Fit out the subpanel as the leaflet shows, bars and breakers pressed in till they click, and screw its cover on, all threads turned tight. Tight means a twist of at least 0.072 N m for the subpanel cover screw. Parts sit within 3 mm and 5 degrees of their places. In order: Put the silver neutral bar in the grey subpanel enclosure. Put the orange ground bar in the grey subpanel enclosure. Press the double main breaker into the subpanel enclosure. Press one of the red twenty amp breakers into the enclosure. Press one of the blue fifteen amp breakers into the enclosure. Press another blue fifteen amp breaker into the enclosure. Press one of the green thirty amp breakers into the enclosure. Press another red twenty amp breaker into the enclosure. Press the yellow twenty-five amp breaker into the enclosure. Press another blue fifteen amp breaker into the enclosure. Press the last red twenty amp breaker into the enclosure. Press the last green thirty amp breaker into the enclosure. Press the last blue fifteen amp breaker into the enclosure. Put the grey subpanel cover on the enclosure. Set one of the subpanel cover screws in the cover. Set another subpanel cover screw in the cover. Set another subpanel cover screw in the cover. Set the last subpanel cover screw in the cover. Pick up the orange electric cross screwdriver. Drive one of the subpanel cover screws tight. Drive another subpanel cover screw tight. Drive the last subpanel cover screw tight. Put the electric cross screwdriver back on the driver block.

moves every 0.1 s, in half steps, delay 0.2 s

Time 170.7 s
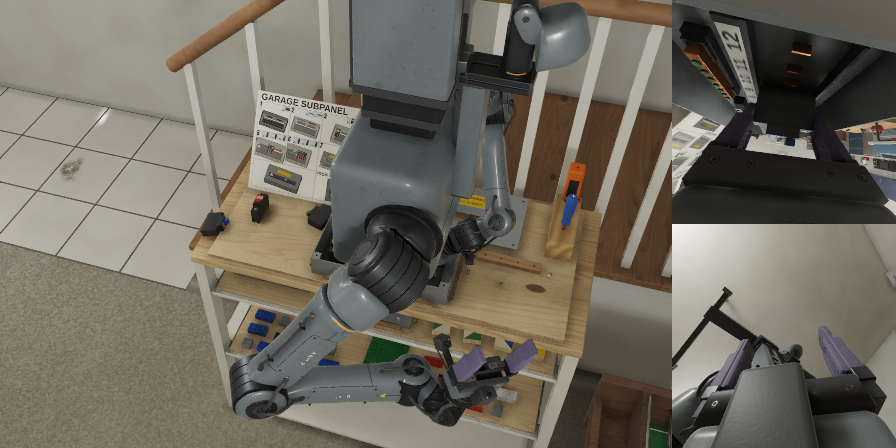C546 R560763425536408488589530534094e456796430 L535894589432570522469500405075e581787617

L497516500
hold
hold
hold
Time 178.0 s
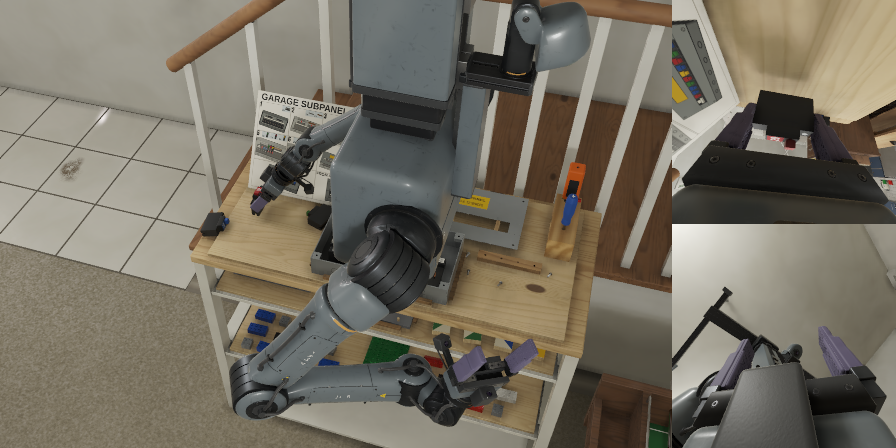C546 R560763425536408488589530534094e456796430 L432886647446582518468500405075e529779626

L581454454
L599482442
L610498438
L610500438
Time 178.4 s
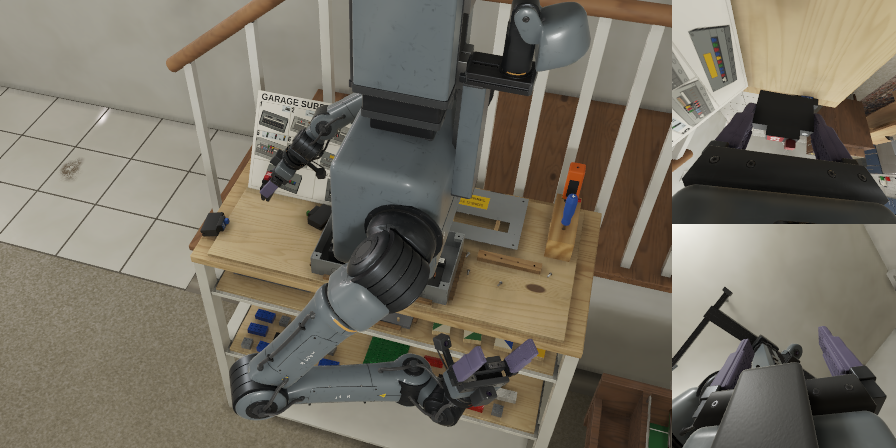C546 R560763425536408488589530534094e456796430 L443872641446582519468500405075e543771634

L607500441
L609500439
L609500439
L609500439
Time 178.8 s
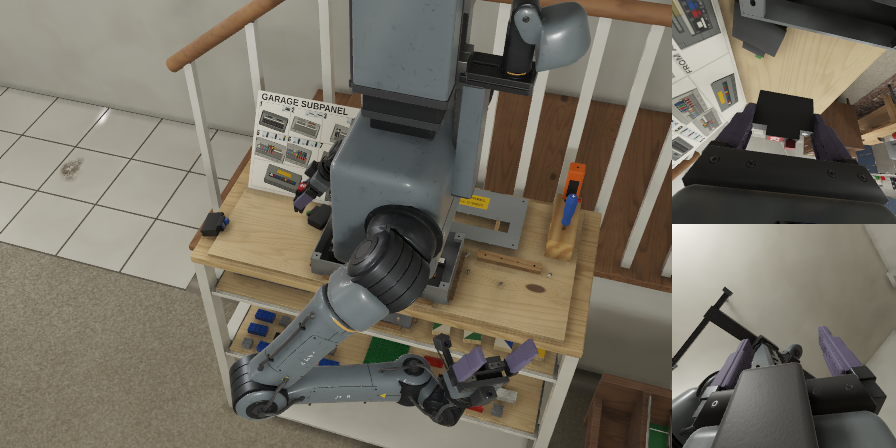C546 R560763425536408488589530534094e456796430 L470871626446582518468500405075e562762638

L606500440
L606502440
L609502439
L609500439
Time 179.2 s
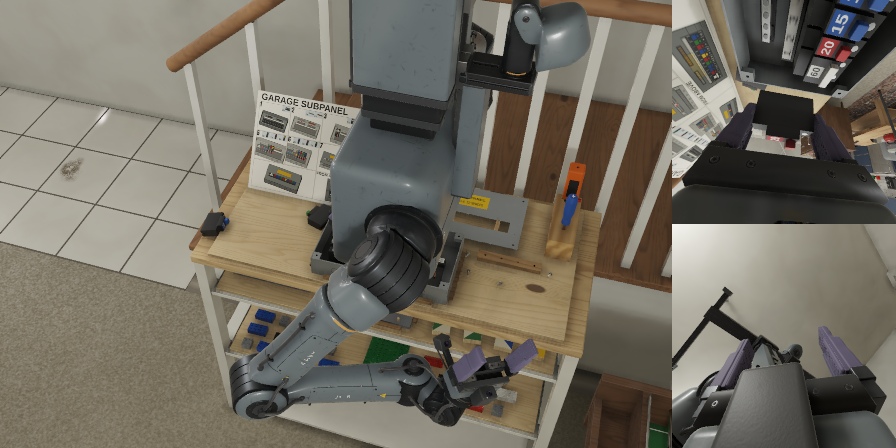C546 R560763425536408488589530534094e456796430 L494871613446582518468500405075e572758638

L607500441
L606500440
L606500440
L603502443
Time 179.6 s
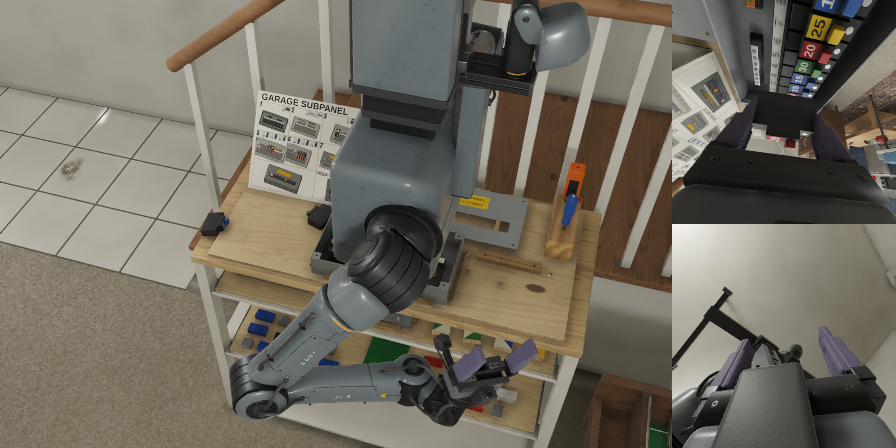C546 R560763425536408488589530534094e456796430 L519871599446582518469500405075e578760635

L587514453
L564532464
L535560478
L514580490e501556467
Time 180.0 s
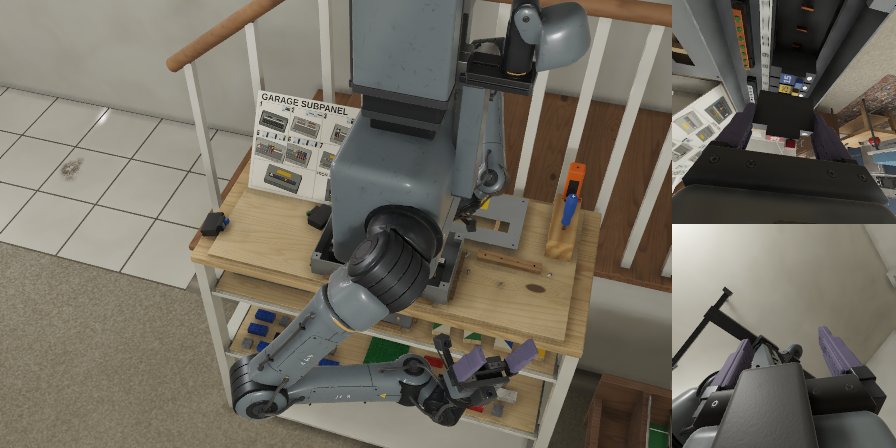C546 R560763425536408488589530534094e456796430 L540874588446582518469500405075e582769630

L501574498
L500556500
L498528503
L499508502
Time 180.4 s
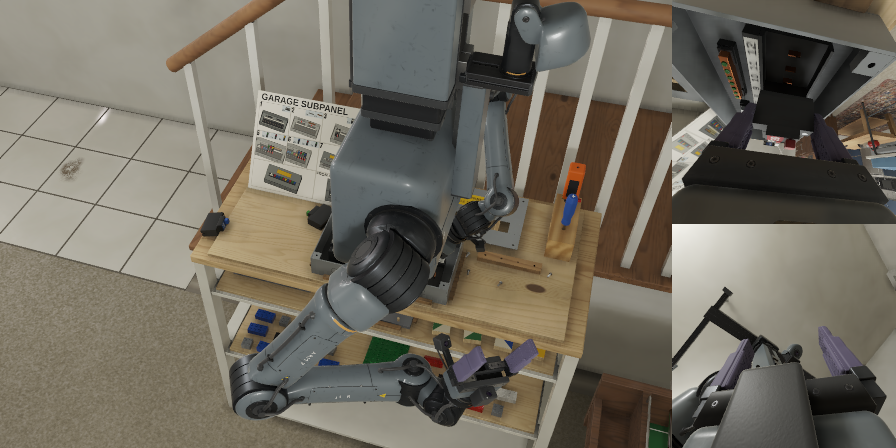C546 R560763425536408488589530534094e456796430 L543889586445582518468500405075e582779624

hold
hold
hold
hold
